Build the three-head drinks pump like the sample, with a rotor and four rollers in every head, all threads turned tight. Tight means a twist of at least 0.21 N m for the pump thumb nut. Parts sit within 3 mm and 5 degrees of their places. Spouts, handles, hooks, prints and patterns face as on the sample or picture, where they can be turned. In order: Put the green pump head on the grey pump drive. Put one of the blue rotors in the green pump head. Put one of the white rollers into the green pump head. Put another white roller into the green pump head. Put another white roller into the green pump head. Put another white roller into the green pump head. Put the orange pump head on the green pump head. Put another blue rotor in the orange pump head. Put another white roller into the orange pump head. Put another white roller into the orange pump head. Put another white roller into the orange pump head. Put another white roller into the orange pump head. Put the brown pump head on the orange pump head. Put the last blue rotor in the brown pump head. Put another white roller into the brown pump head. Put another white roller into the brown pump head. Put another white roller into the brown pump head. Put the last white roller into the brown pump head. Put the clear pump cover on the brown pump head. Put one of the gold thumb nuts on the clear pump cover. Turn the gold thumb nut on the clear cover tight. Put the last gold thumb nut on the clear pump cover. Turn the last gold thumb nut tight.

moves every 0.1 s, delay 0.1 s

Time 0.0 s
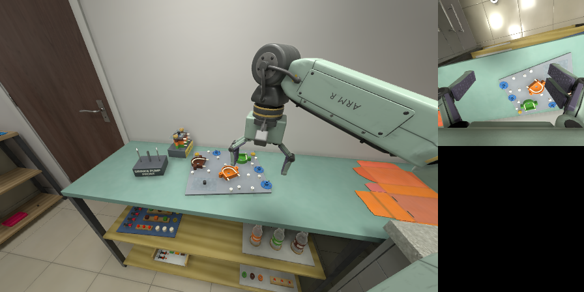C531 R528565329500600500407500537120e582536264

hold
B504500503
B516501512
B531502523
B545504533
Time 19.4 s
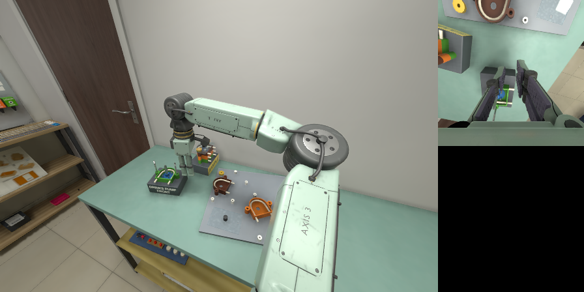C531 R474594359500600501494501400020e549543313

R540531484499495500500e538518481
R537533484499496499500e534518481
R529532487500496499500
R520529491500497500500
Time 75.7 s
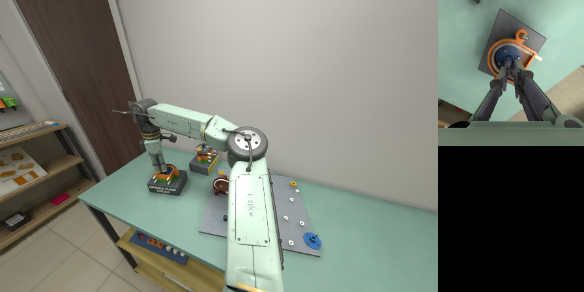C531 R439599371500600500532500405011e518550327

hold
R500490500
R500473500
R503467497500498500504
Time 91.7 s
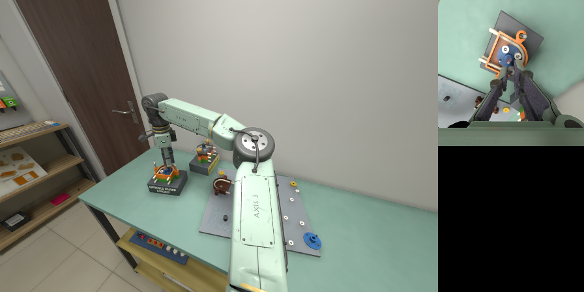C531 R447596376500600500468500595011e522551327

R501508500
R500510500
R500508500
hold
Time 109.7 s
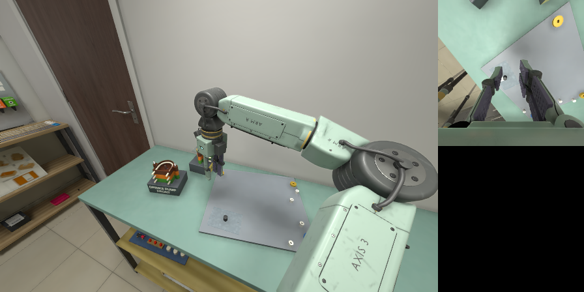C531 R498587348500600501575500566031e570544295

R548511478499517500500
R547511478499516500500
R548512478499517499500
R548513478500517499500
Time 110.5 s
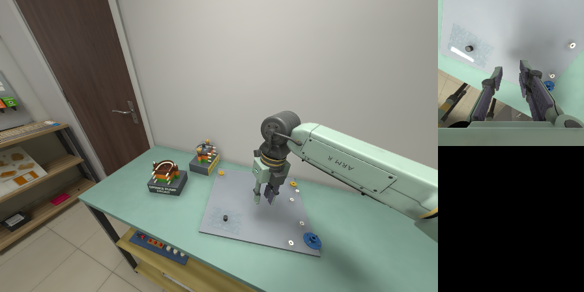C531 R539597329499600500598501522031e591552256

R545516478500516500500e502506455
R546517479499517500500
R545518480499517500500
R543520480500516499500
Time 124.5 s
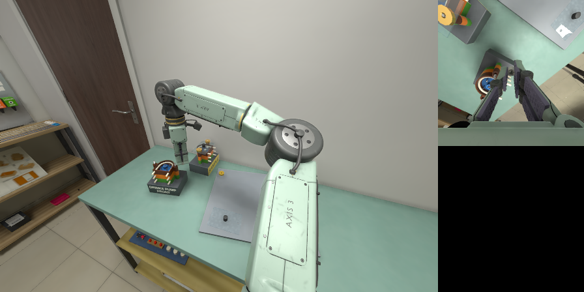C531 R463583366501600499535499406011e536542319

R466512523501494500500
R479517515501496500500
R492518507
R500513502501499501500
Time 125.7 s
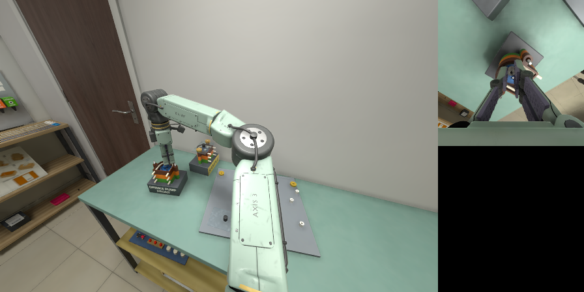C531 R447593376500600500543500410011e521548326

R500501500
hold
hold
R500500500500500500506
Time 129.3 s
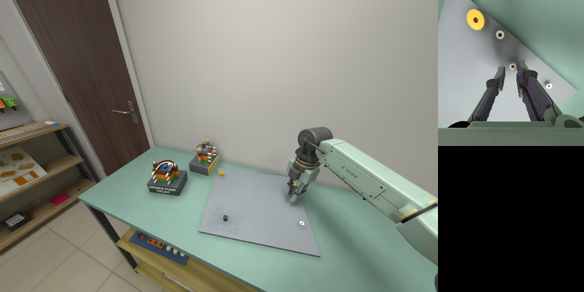C531 R575615349499600500543500410021e595568262

hold
hold
hold
R500505500
R500510500
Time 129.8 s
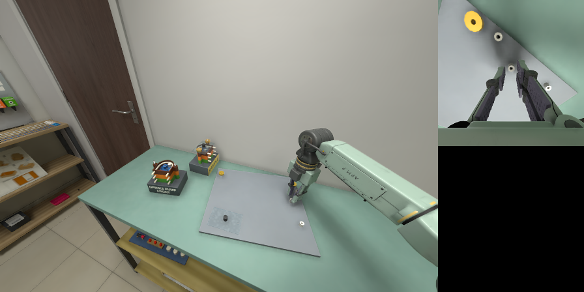C531 R575616349500600500543500410021e595568262

R500510500500501500500
R500507500500501499488
R500505500
R500503500500500500500
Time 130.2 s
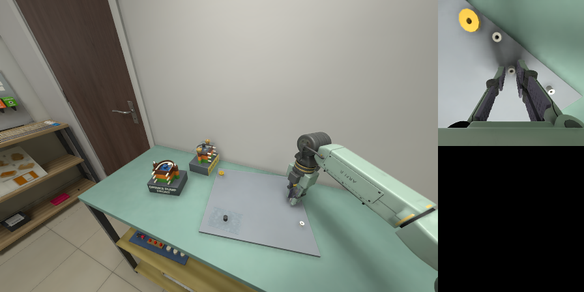C531 R575620349500600500543500410021e595570262

hold
hold
hold
R500500500500500500497
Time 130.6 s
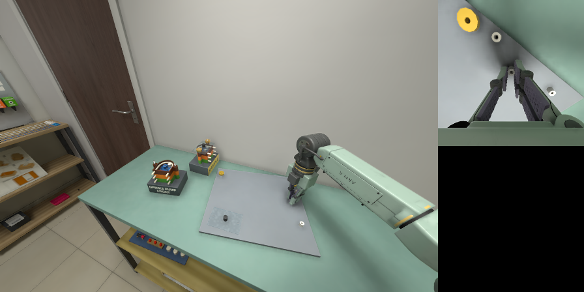C531 R575620349500600500543500410011e595570262

hold
hold
R497490501e499498503
R491479502e498493504
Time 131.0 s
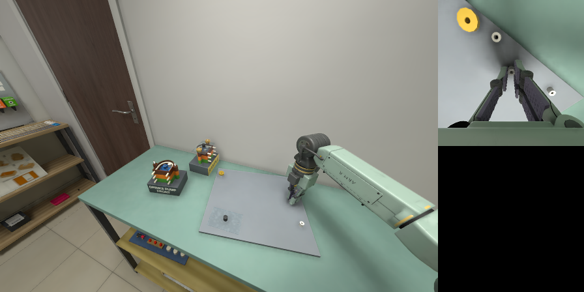C531 R575620349500600500543500410011e595570262

R476475505500499500500
R460476509
R451479511500499500500
R448480511500499500500
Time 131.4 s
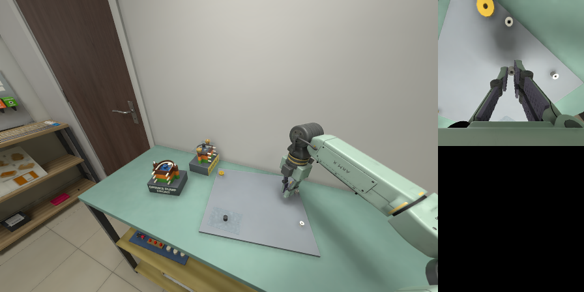C531 R565611351500600500543500410011e593566267

R449481510
R449482511500499501500
R448483511
R448484511500499500500e480489532
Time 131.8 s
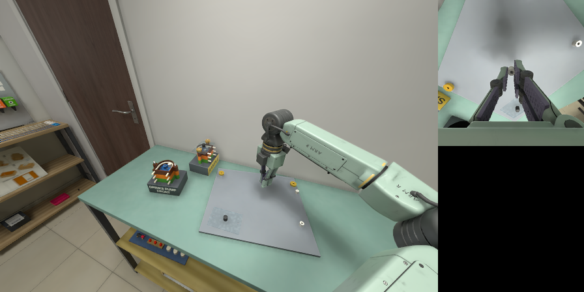C531 R543602356500600500545500411011e587559279

R449485511500499500500
R449486511
R449486511500499500500
R448486511
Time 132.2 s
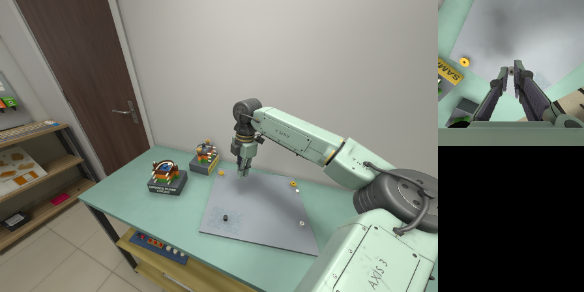C531 R520596361500600500546500411011e577553293

R448487511500499501500
R448487511501499501500
R448488511501499501500e464493528
R448488510500499500500e462495527
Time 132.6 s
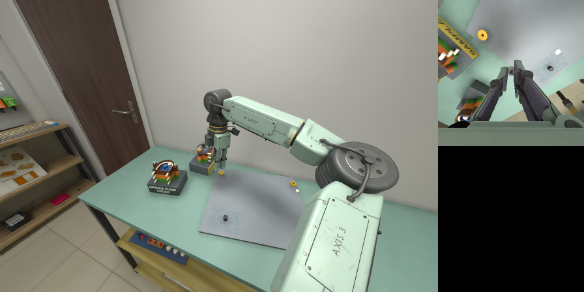C531 R498590365500600500547500412011e563547306

R448490511500499500500
R446490511
R448492511501499501500
R448494511501498501500
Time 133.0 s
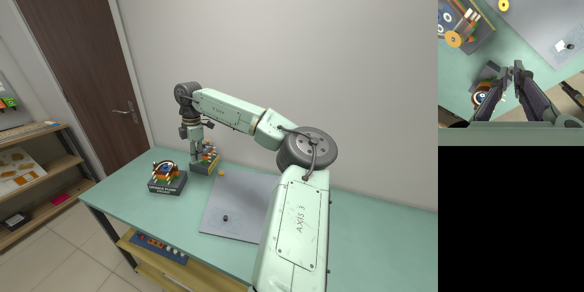C531 R475585370501600499548499412011e544545317

R446496512
R448499512
R452505510501499500500
R462512508
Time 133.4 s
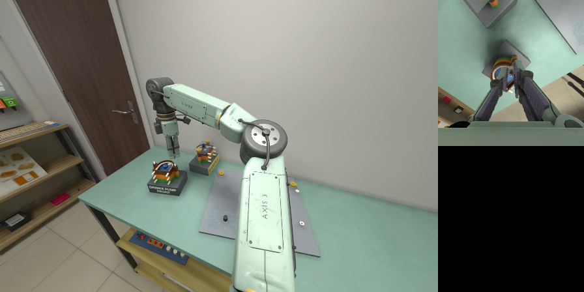C531 R452583375500600500550500413011e523544324

R477517506
R491518503
R498512501
R500504500
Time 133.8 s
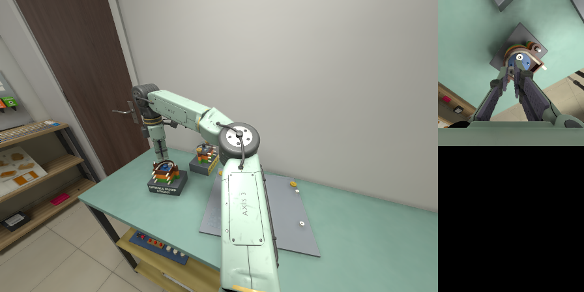C531 R440590377500600500550500414011e513548327

hold
hold
R500504500
R500508500
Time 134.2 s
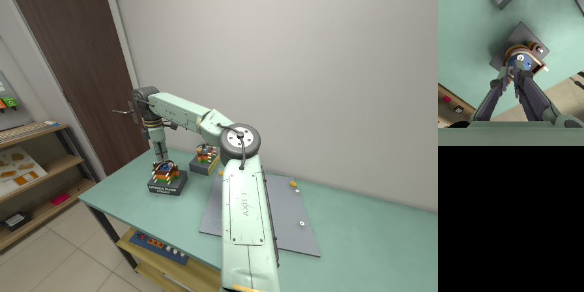C531 R440591377500600500550500414011e513548327

R501509500
R501507500
R500504500
hold
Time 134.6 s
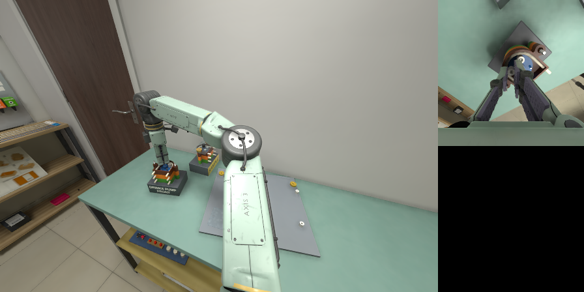C531 R440594377500600500550500414011e514549327

R500500500
hold
R501500500500499500506
hold
R500500500
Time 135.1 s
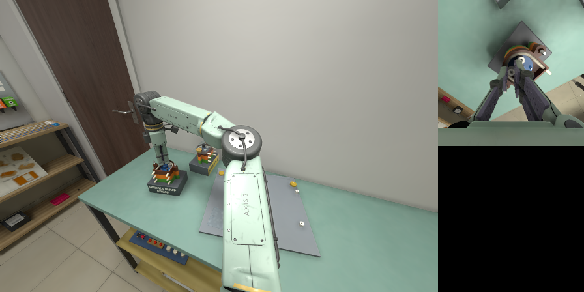C531 R441594377500600500551500414013e514550327

hold
R500498500
R501488499
R504478498500500500504
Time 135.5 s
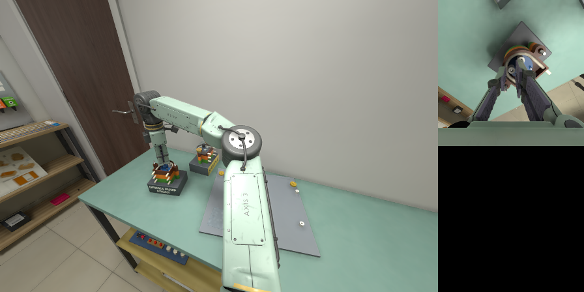C531 R441594377500600500551500414017e514549327

R515478494
R528484489
R540491484e542495490
R549496481
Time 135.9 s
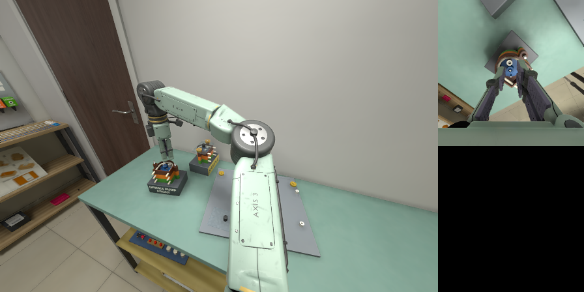C531 R449585374500600501551501414021e520545325

R552502479
R551504479
R552506479
R552508479
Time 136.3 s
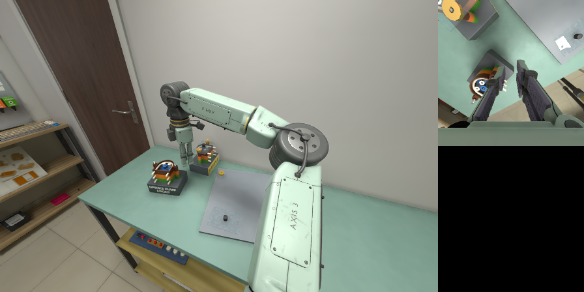C531 R471586365500600501551501414021e543544317

R552510479e546509474
R551510480e543512473
R551511480
R550511480
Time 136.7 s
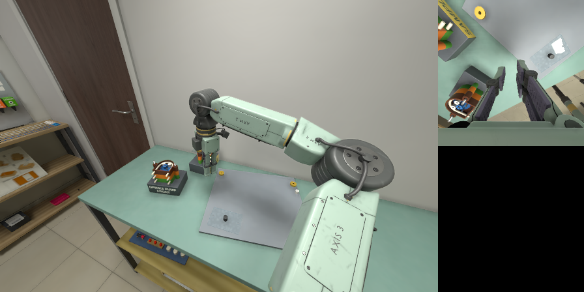C531 R493590356500600501551501414021e563547305

R551512479
R550513480
R550513481e530517463
R550513481e528519462
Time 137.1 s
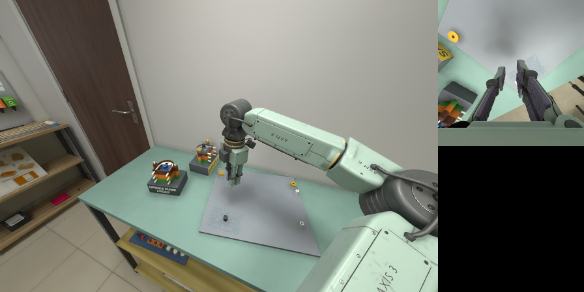C531 R515595347500600501551501414021e579552289

R550513480e524515459
R551514479e520502450
R550515480e515501452
R550516480
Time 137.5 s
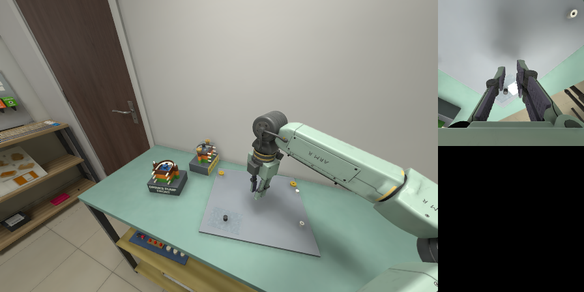C531 R537601338500600501551501414021e590558270

R549516481
R549517480e506502456
R548518480e503500457
R546519481
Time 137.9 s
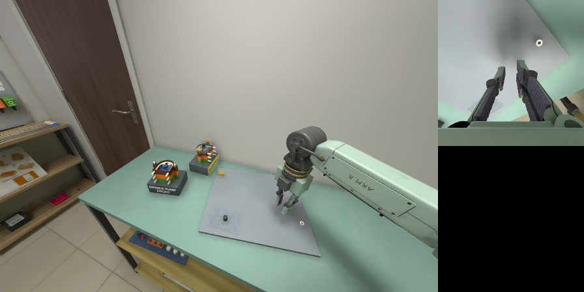C531 R558608330500600500551501414021e595561251

R537519486
R526516490
R514510495
hold
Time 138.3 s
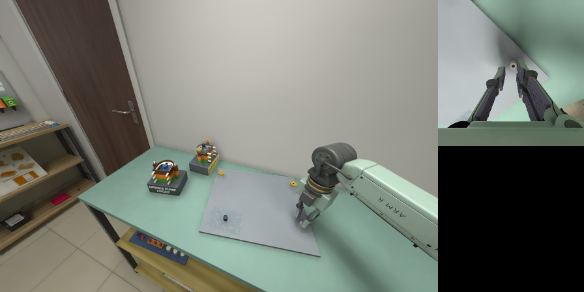C531 R572615324499600500551501414021e596566238

hold
hold
R499505500
R499509500
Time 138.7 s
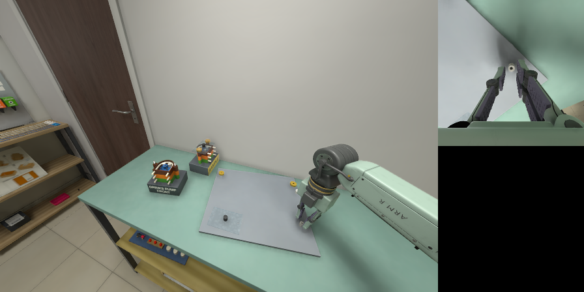C531 R573616324500600500551500414021e596566237

R500510500
R500508500500501500488
R500505500
hold
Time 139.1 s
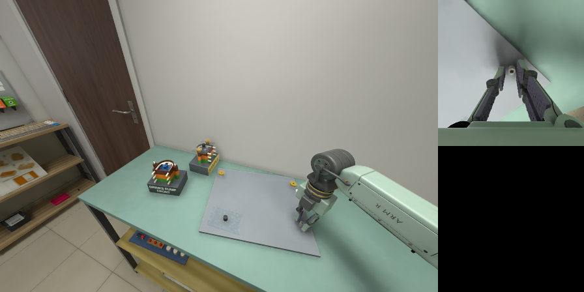C531 R573620324500600500551500414018e596568237

hold
hold
hold
R500500500500500500497
hold
